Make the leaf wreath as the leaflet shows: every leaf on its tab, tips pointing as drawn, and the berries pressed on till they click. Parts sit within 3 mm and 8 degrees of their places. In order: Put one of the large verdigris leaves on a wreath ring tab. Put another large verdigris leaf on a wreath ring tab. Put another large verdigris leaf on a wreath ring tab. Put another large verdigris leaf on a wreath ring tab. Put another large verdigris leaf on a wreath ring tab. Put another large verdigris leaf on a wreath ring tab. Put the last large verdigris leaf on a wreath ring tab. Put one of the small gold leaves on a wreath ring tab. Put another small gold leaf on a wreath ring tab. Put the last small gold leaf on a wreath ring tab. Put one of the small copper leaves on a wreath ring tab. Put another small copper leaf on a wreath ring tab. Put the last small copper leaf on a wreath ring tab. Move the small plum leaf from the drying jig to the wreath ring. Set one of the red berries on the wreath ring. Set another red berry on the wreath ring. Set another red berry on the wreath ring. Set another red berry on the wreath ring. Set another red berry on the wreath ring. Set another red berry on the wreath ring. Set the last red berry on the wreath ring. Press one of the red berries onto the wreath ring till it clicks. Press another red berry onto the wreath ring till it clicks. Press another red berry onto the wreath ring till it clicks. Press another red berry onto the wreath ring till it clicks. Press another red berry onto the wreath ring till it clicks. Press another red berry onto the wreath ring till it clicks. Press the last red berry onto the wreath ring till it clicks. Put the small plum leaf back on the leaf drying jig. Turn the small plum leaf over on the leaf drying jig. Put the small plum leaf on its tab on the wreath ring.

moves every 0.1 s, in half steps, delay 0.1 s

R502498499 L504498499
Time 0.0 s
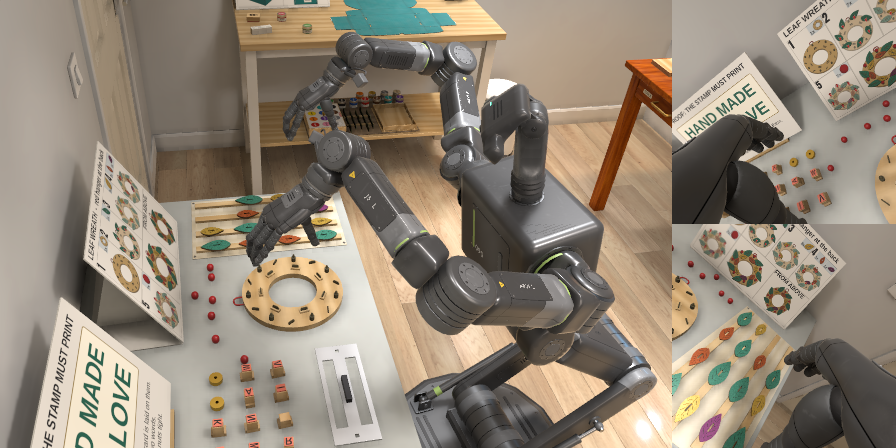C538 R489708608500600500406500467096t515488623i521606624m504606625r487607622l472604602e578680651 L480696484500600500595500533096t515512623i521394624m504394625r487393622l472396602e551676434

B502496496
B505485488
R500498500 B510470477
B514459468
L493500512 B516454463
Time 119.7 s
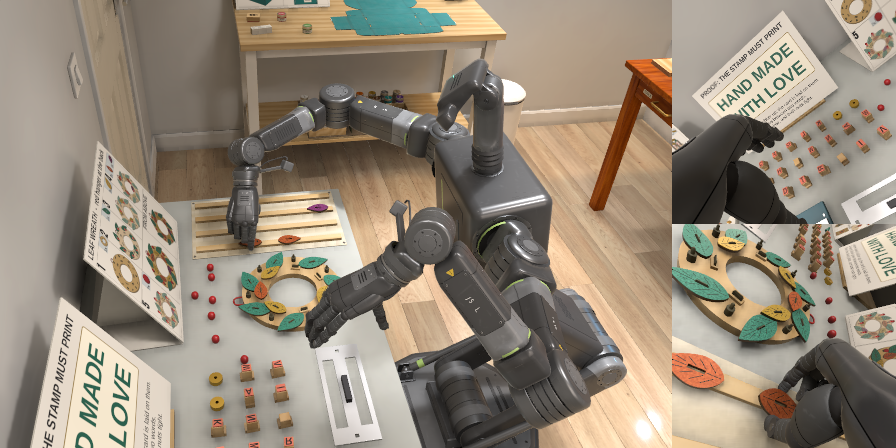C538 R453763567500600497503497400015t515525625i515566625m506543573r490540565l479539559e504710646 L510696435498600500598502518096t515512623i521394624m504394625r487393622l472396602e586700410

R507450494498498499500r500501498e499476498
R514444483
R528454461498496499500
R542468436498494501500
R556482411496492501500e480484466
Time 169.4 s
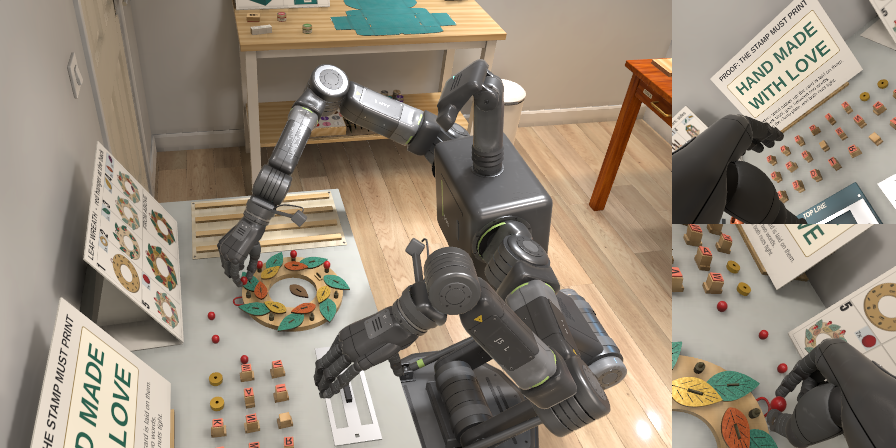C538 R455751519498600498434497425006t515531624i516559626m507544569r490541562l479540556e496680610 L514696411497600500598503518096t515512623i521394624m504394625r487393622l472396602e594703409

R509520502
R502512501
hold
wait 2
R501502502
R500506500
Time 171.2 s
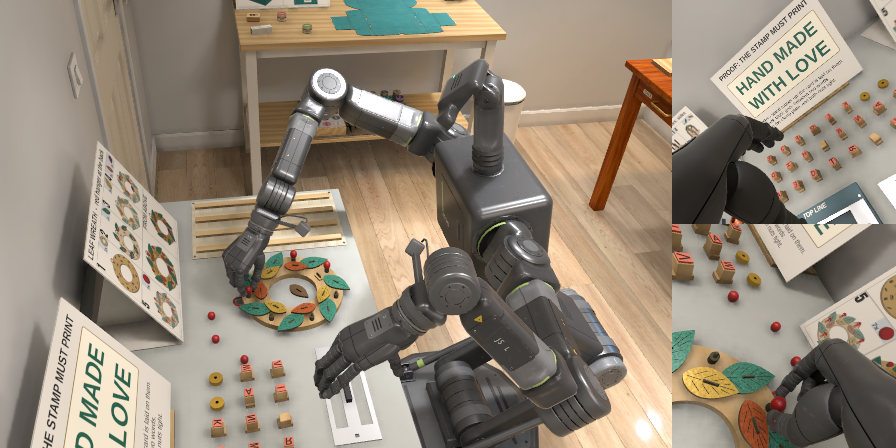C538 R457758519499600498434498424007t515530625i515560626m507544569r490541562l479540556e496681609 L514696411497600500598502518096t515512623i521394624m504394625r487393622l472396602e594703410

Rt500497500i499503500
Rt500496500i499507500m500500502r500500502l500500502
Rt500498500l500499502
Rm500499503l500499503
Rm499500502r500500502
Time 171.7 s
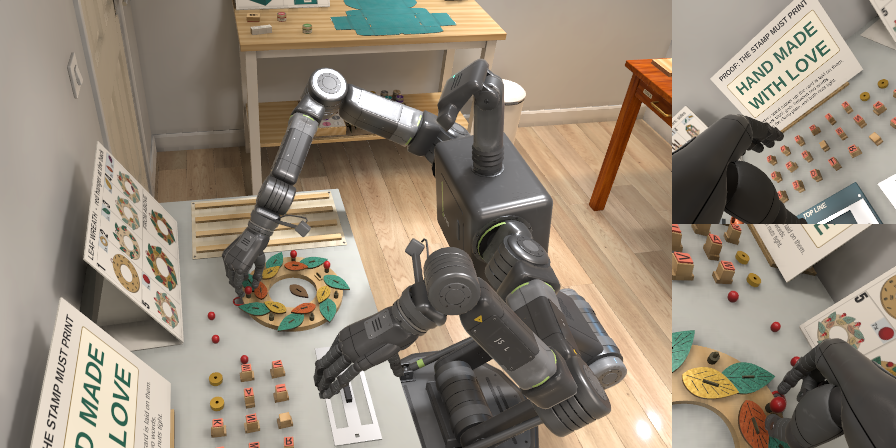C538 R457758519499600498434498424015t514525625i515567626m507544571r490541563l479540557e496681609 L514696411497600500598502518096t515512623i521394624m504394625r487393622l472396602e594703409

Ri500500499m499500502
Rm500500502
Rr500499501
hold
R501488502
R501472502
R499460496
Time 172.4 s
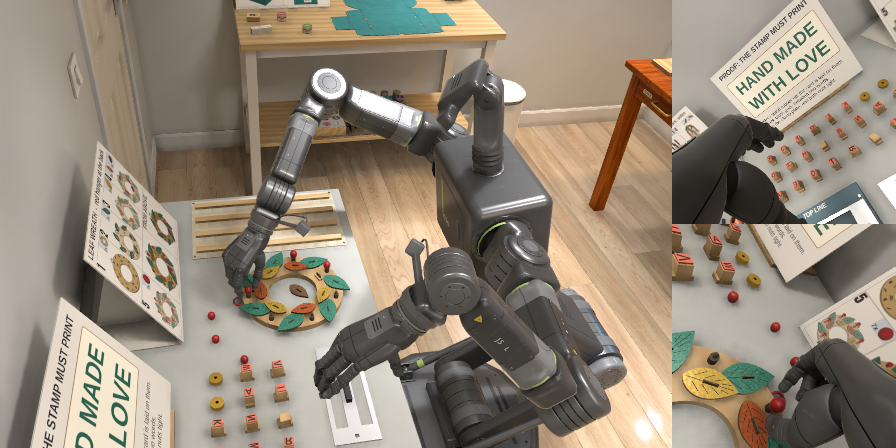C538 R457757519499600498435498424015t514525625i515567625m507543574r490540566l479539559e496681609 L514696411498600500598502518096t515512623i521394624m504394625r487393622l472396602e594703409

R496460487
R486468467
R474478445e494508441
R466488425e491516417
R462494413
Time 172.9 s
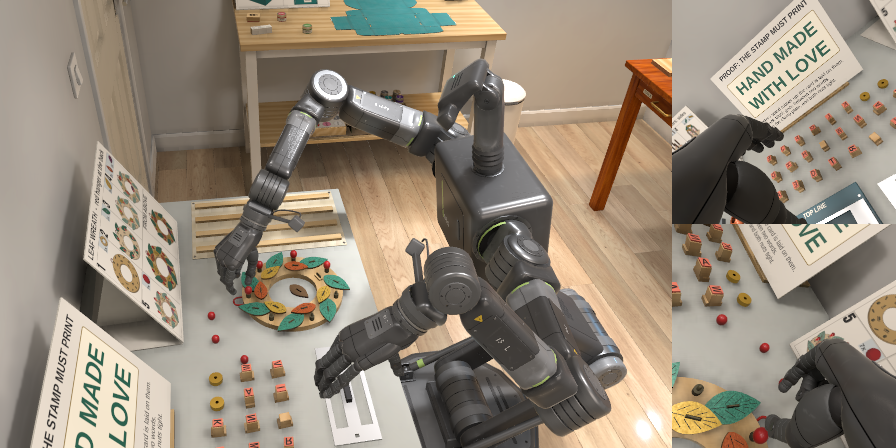C538 R453749510499600498435498424015t514525625i515567625m507543574r490540566l479539559e496680604 L514696411498600500598502518096t515512623i521394624m504394625r487393622l472396602e594703409

R462500411
R463506415
R470514434499500502500
R478524454
R486528475e501546466
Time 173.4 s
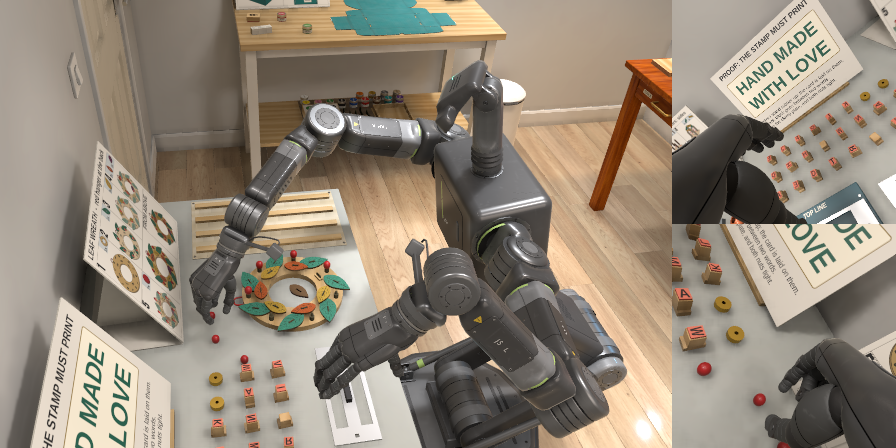C538 R444751490499600499435498424015t514525625i515567625m507543574r490540566l479539559e495690581 L514696411497600500598503518096t515512623i521394624m504394625r487393622l472396602e594703409

R495532491e496544485
R498522501
R501512504
hold
hold
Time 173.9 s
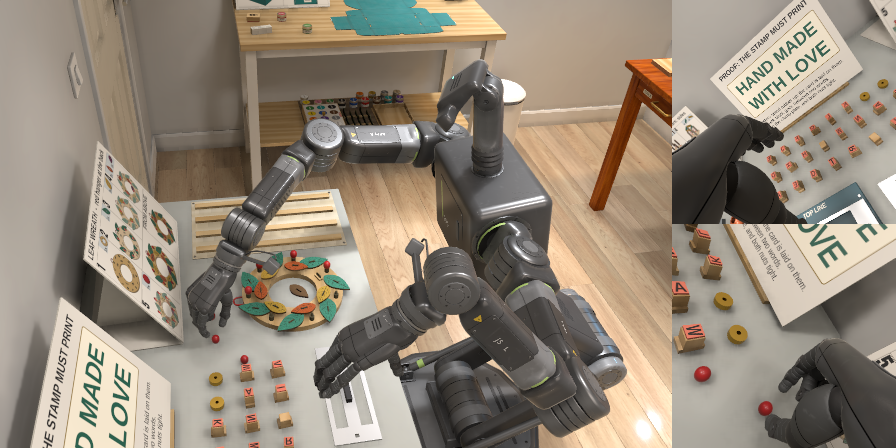C538 R443757488498600498435497424015t514525625i515567625m507543574r490540566l479539559e495698577 L514696411498600500598502518096t515512623i521394624m504394625r487393622l472396602e594703409

hold
R501514502e499518498
R501530502e498532499
R503538503e496540499
R501528504e498532499
R502514501e499520498
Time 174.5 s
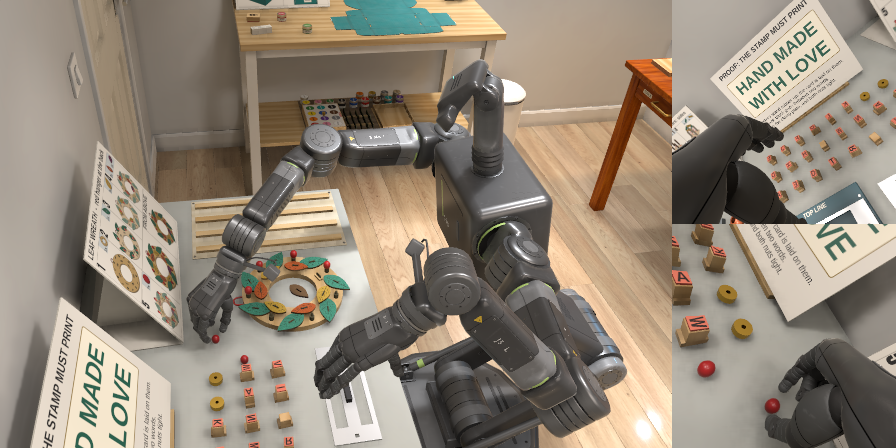C538 R443762488498600498435497424015t514525625i515567625m507543574r490540566l479539559e494703578 L514696411498600500598502518096t515512623i521394624m504394625r487393622l472396602e594703409

R502504501
hold
hold
hold
Rt500506499i500496500
hold
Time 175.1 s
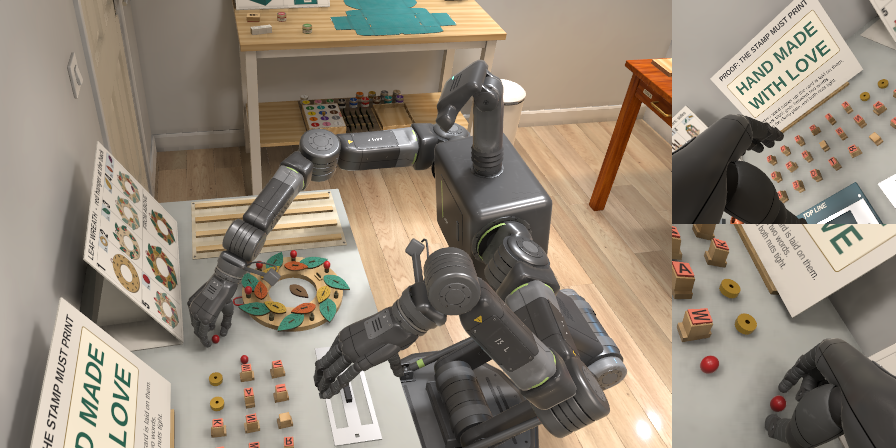C538 R443764488498600498435497424015t514525625i515567625m507543574r490540566l479539559e494705578 L514696411497600500598503518096t515512623i521394624m504394625r487393622l472396602e594703409

Rt500506500i500496500
Ri500496500
Rt500503500i500496500
Rt500504500i500495500
Rt500502499i500498499
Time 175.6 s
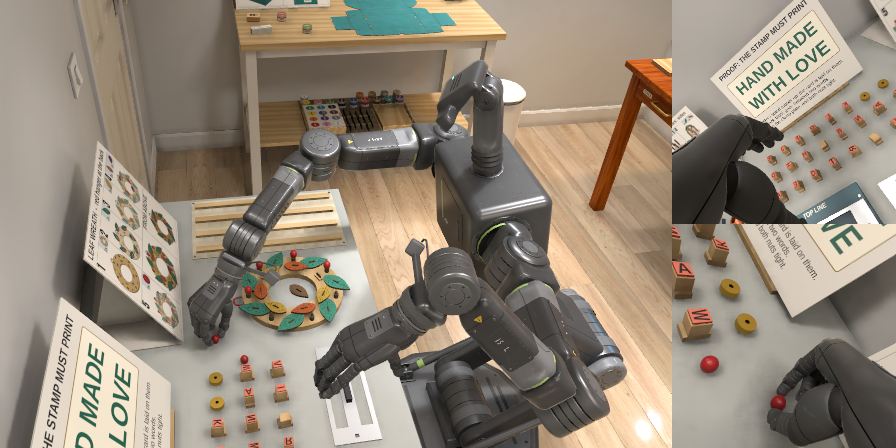C538 R443764488498600498435497424005t515532625i515562626m507543574r490540566l479539559e494705578 L514696411497600500598502518096t515512623i521394624m504394625r487393622l472396602e594703409

Rt501504499i501497499m500500498r500500498l500500499
R501484504t501505499i501495499m500500497l500501498
R502458501m500500497r500500497e500500500
R507436504m500500497l501500498e498498509
R517430510e497488518
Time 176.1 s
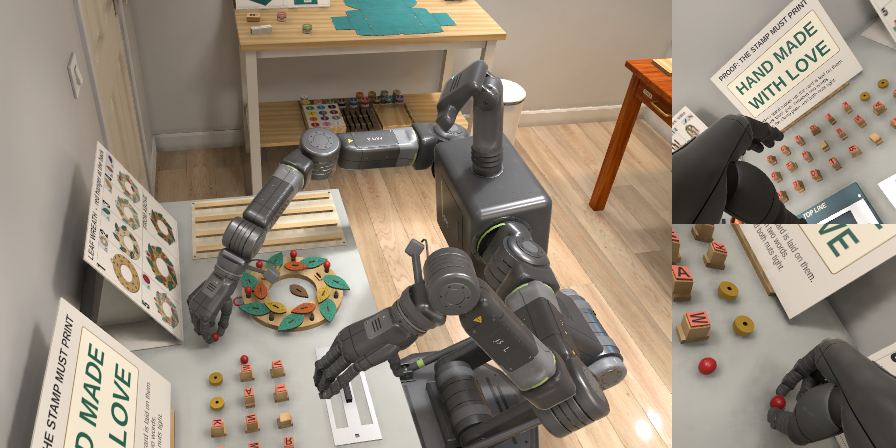C538 R443761488498600498435497424004t515533625i516561626m507543572r491540564l478540557e494704578 L514696411498600500598502518096t515512623i521394624m504394625r487393622l472396602e594703409

R535442519r499501499l500500499
R554458530
R573478537
R584490545
R587498543
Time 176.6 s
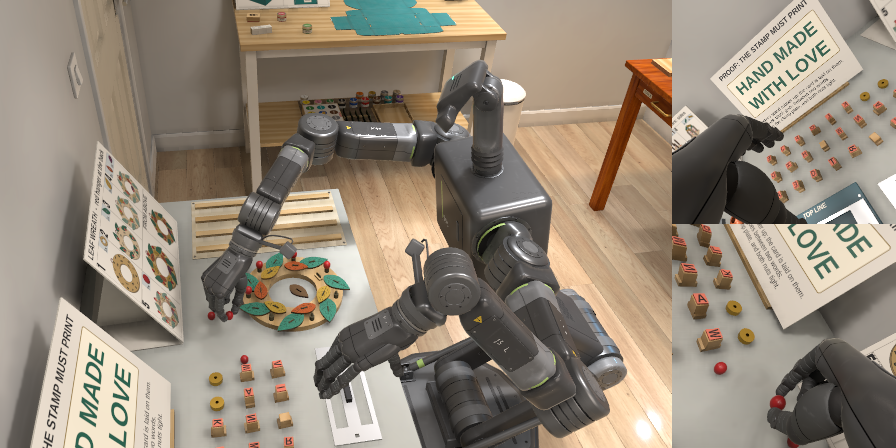C538 R452749493498600498435497424004t515533625i516561626m507543570r490541562l478540556e492699589 L514696411497600500598502518096t515512623i521394624m504394625r487393622l472396602e594703409

R583504543e500482550
R568510534e502486535
R549516525
R529522514
R512520507
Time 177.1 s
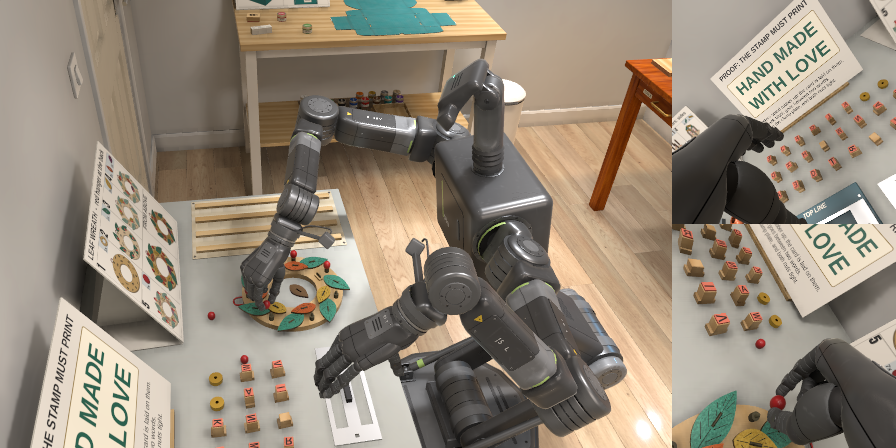C538 R470751502497600498435497424004t515533625i516561626m507543570r490541562l478540556e492695601 L514696411497600500598503518096t515512623i521394624m504394625r487393622l472396602e594702409

R505514503
hold
hold
hold
hold
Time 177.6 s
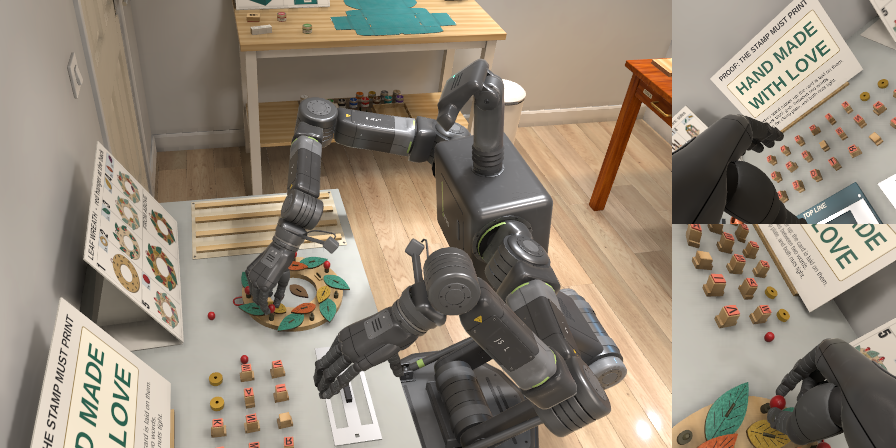C538 R471754502498600498435497424004t515533625i516561626m507543570r490541562l478540556e491697601 L514696411497600500598502518096t515512623i521394624m504394625r487393622l472396602e594702409

R501502502
R499506502
R501514502
R501516502
hold
hold
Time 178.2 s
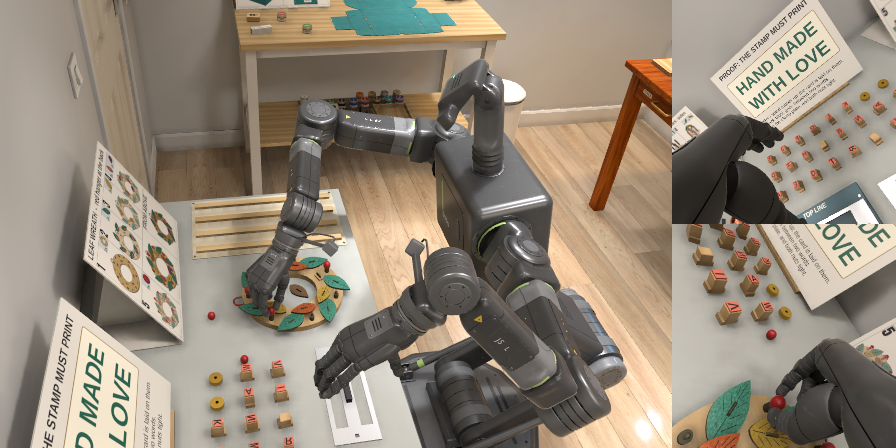C538 R471757502498600498435497424004t515533625i516561626m507543570r490541562l478540556e491699601 L514696411497600500598502518096t515512623i521394624m504394625r487393622l472396602e594702409

hold
Rt501504499i500497499
Rt500501500i500499500
Rt500499500i500501500
Rt500499500i500501500
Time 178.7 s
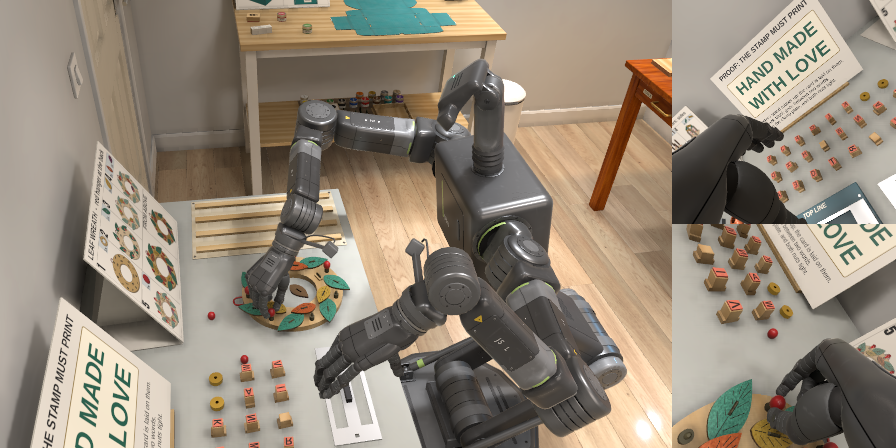C538 R471757502498600498435497424005t515532625i516561626m507543570r490541562l478540556e491699601 L514696411497600500598503518096t515512623i521394624m504394625r487393622l472396602e594702409

Rt500498500i500502500
Rt500497500i500503500
Rt500495500i500505500m500500501r500500501l500500501
Rt500495500i499505500m500500502r500500502l500500502
hold
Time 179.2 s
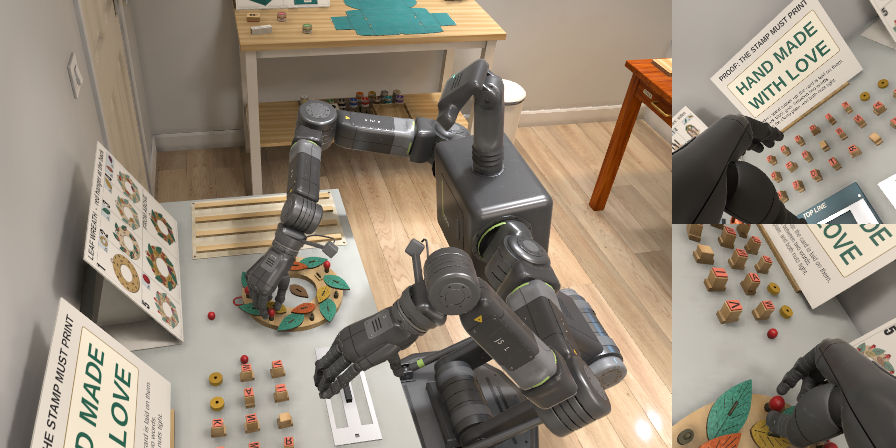C538 R471757502498600498435497424011t515528625i516565626m507543570r490541562l478540556e491699601 L514696411497600500598502518096t515512623i521394624m504394625r487393622l472396602e594702409

Rm499500502r500500502
Rt500500499i500500499m499500502r500500502l501500501
Rm500500502
hold
Rm500500501l500499501
R503496503
R503482503
R500464500500502500500
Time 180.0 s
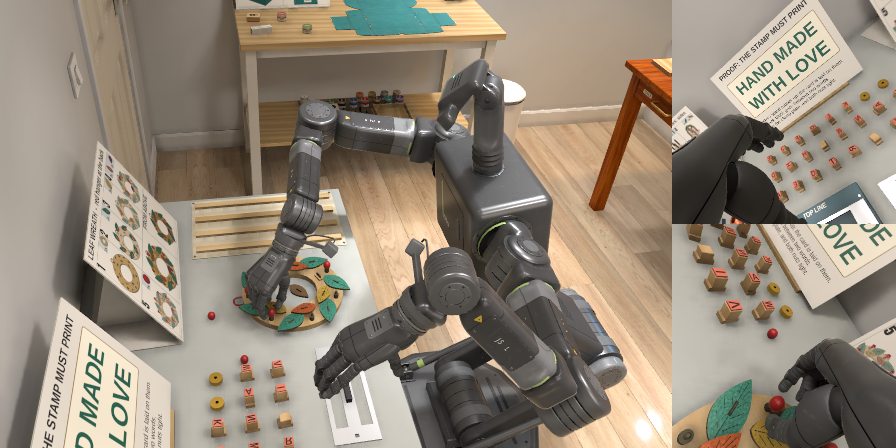C538 R471757502498600498435497424015t515526624i515568625m506543574r490541565l478539559e491699601 L514696411497600500598502518096t515512623i521394624m504394625r487393622l472396602e594702409

R494458487500504500500
R489466468500508500500
R477478440500516500500e506488427
R465486416500524500500r500500501e512494399
R459496401500528500500e519516378
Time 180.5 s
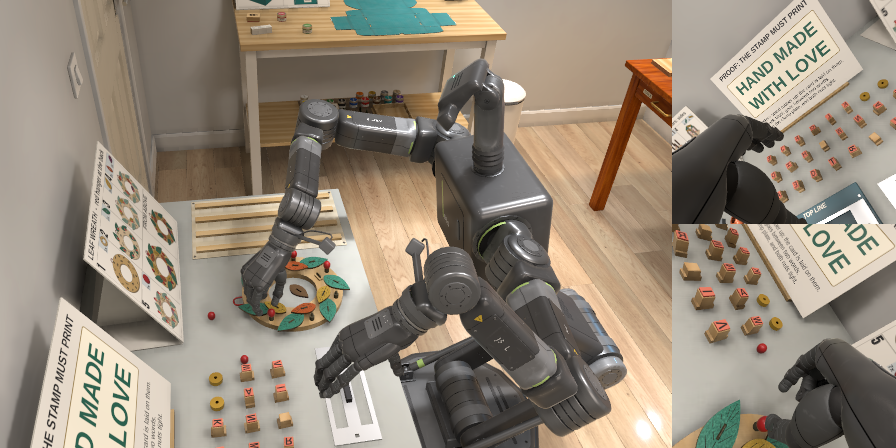C538 R469750496498600498430498428015t515526624i515568625m506543574r490541565l478539559e492695594 L514696411498600500598503518096t515512623i521394624m504394625r487393622l472396602e594703409

R460506403498528501500e523546377
R470520423499522502500e523560400
R480530452499514502500
R490532478499508502500
R496528495
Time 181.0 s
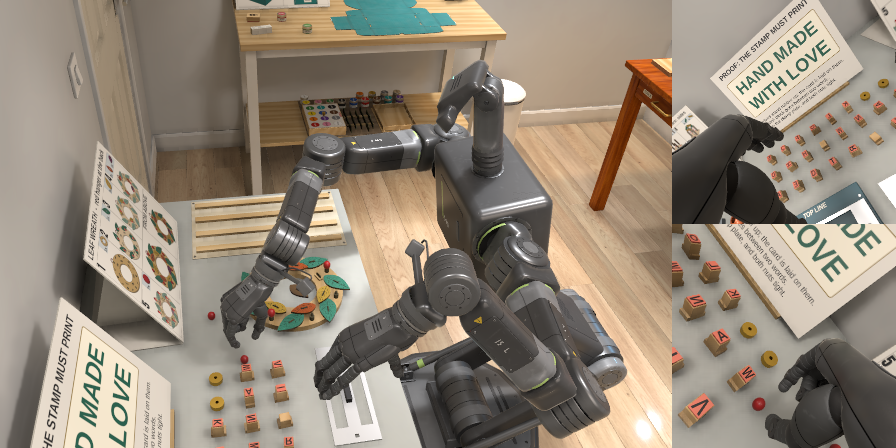C538 R460753476498600499418498443015t515526624i515568625m506543574r490541566l478539559e497704569 L514696411498600500598502519096t515512623i521394624m504394625r487393622l472396602e594703409

R501518502
hold
R501498502500500500500
hold
hold
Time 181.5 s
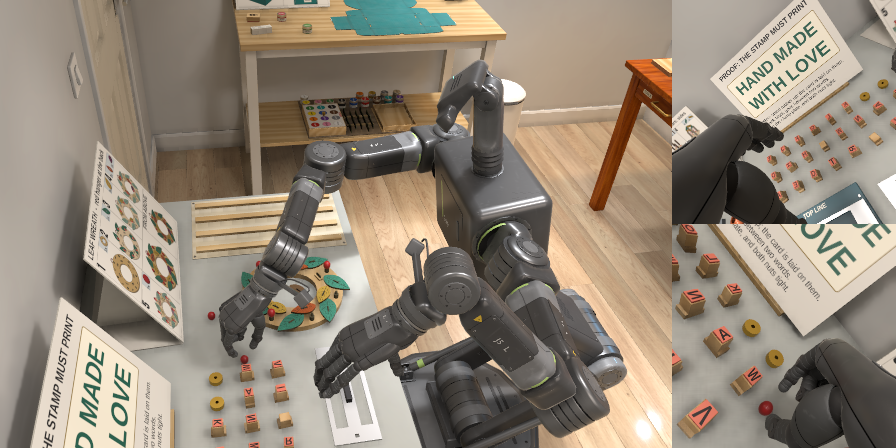C538 R459757475498600499417497444015t515526624i515568625m506543574r490541566l478539559e497707568 L514696411497600500598503518096t515512623i521394624m504394625r487393622l472396602e594703409

R501512504
R501528504
R503536503
R502528501
R502516501
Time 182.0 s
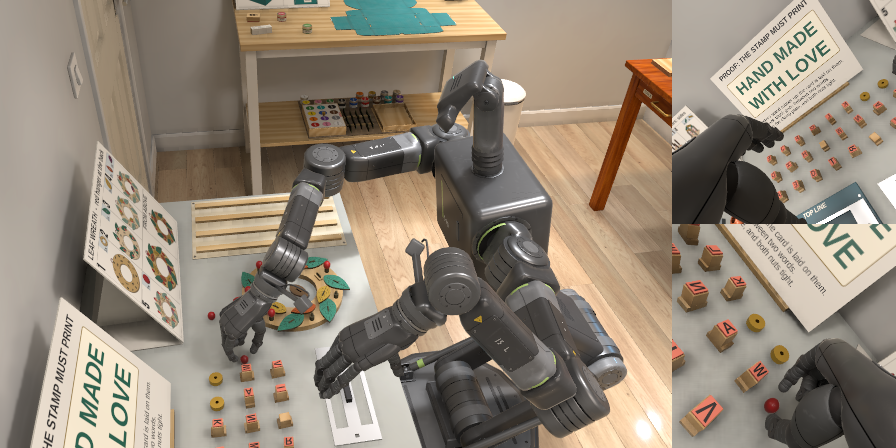C538 R460762475498600499417498444015t515526624i515568625m506543574r490541566l478539559e497709568 L514696411498600500598502518096t515512623i521394624m504394625r487393622l472396602e594703409

hold
hold
hold
Rt500504500i500496500
hold
Rt500504500i500496500
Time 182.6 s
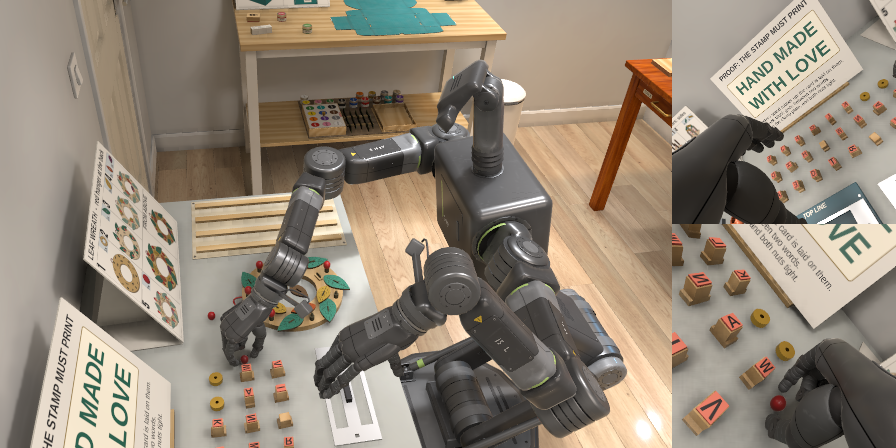C538 R460764475498600499417498444014t515526624i515567625m506543574r490541566l478539559e497710567 L514696411497600500598503518096t515512623i521394624m504394625r487393622l472396602e594703409

Rt500503500i500496500
Rt500503500i500496500
Rt500503500i500496500
Rt500503500i500496500
Rt500501499i500498499r500500499
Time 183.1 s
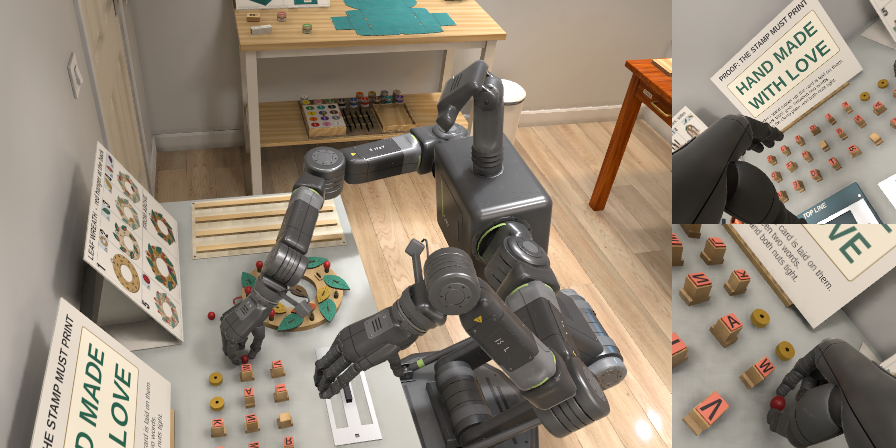C538 R460764475498600499417498444006t515532624i515561626m506543574r490541566l478539559e497710567 L514696411497600500598502518096t515512623i521394624m504394625r487393622l472396602e594703409

Rt500502499i500497499m500500498r500500498l501501498
Rt501504499i501496499m500500497r500500497
R501484502m500500497r500500497l501500498
R501458502m500500497r500500497l500500498
R509436508
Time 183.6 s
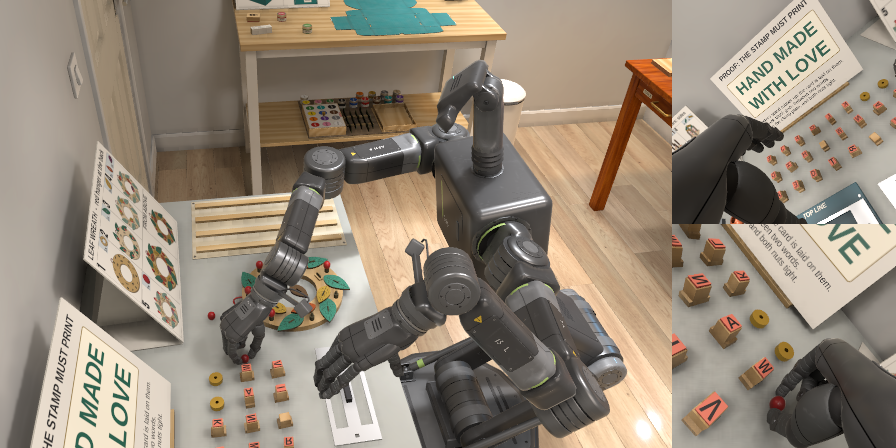C538 R460762475498600499417498444005t515532624i516560625m506544571r490541563l479539557e497710567 L514696411498600500598502518096t515512623i521394624m504394625r487393622l472396602e594703409

R520430519
R542442536
R566458554
R585478571
R602488585
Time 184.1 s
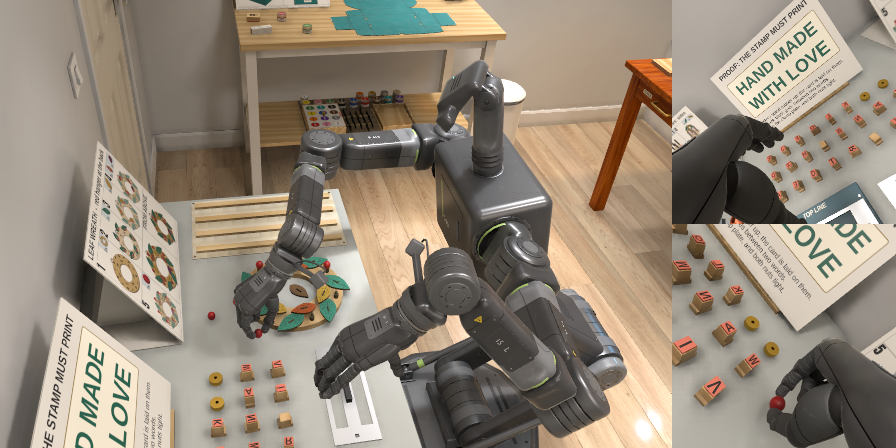C538 R469749482498600498417497444005t515532624i516560626m506544570r490540562l479540556e495703575 L514696411497600500598502518096t515512623i521394624m504394625r487393622l472396602e594703409

R604500587e487488570
R599504582e492490559
R580512567e496494543
R556518548
R533520528
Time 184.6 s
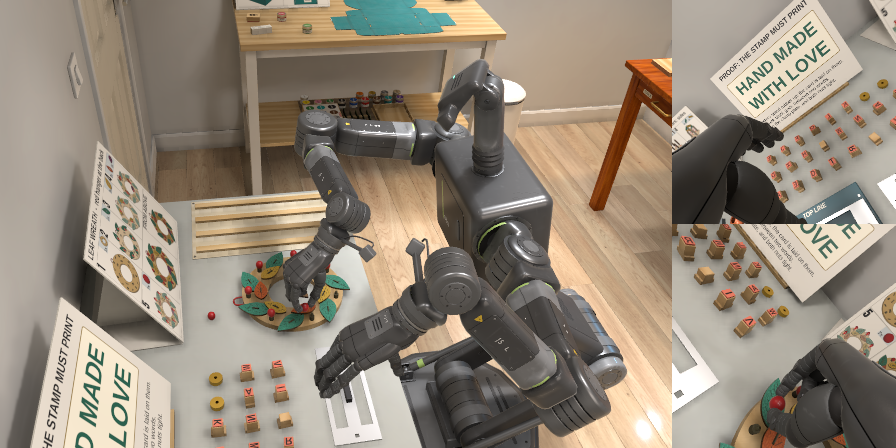C538 R491750501497600498417496444005t515532624i516560626m506544570r490540562l479540556e491700592 L514696411497600500598503518096t515512623i521394624m504394625r487393622l472396602e594703409

R517520514
R506514505
hold
hold
hold
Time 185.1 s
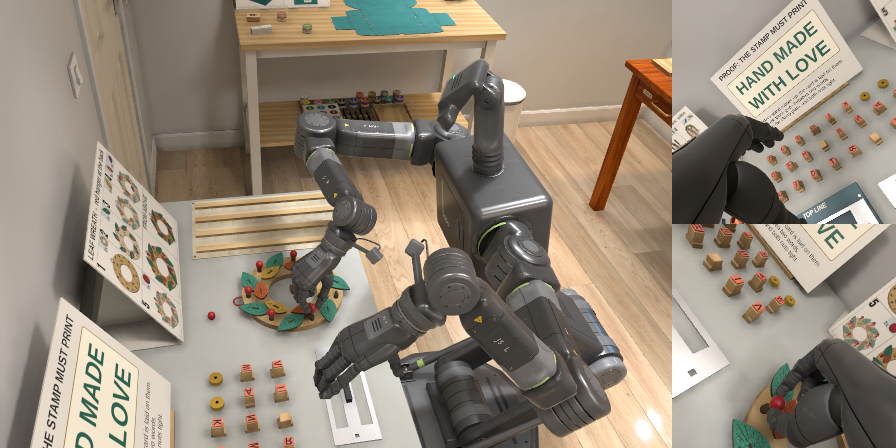C538 R493754503498600499417498444005t515532624i516560626m506544570r490540562l479540556e491702594 L514696411498600500598502518096t515512623i521394624m504394625r487393622l472396602e594703409

R501502502
R501508502
R501514504
R501516504
R501510502
hold
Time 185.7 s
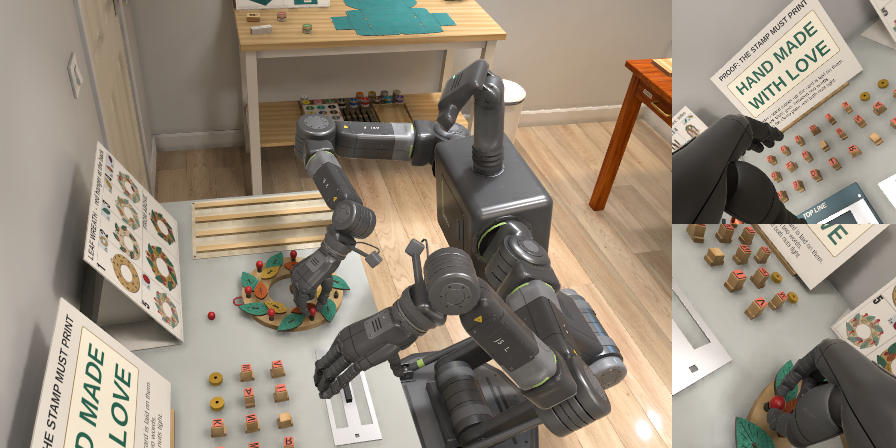C538 R493757503498600499417498444005t515532624i516560626m506544570r490540562l479540556e491704594 L514696411497600500598502518096t515512623i521394624m504394625r487393622l472396602e594702410

R502498501
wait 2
Rt500502500i500498500
Rt500499500i500499500
Ri500501500
Rt500498500i500502500
Rt500498500i500503500
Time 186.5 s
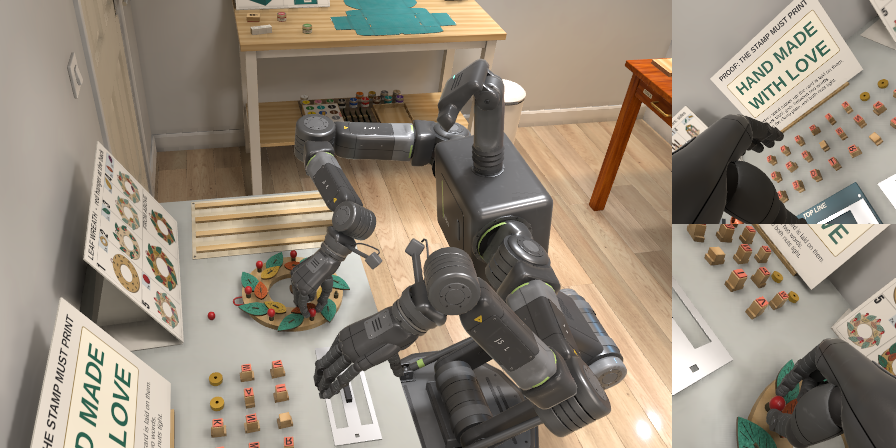C538 R493757503498600499417498444007t515531624i516561626m506544570r490540562l479540556e491704594 L514696411497600500598502518096t515512623i521394624m504394625r487393622l472396602e594702410

Rt500497500
Rt500496500i499506500m500500502r500500502l500500501
Rl500500502
Rm500500502r500500502
Rm500500502r500500502l500500502
R501488502m500500502r500500502
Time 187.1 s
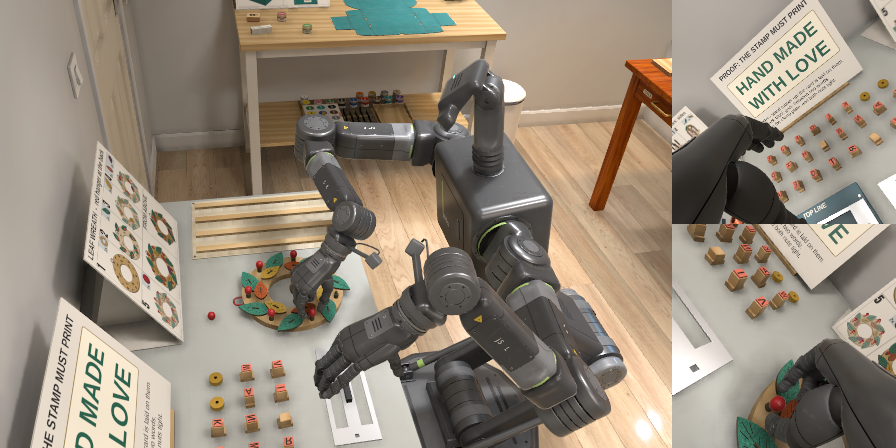C538 R493757503498600499417498444015t515526624i515568626m506544572r490540564l478540558e491704594 L514696411497600500598502518096t515512623i521394624m504394625r487393622l472396602e594702410

R501472502
R492460502m500500501r500500501l501500501
R478462504500498500500
R454472505500494500500
R423480506500488500500e499494525
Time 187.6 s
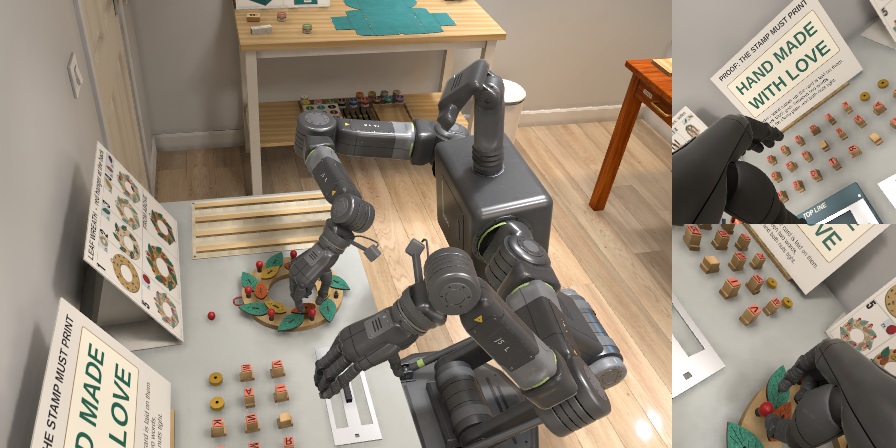C538 R491752503498600499417498444015t515526624i515568626m506543574r490540566l479539559e491702595 L514696411497600500598503518096t515512623i521394624m504394625r487393622l472396602e594702410

R396488507500484500500e499500525
R377492508500484500500e498508523
R371496508498482501500e498516515
R367498507498482501500e498520501
R373502507498482501500e498522486
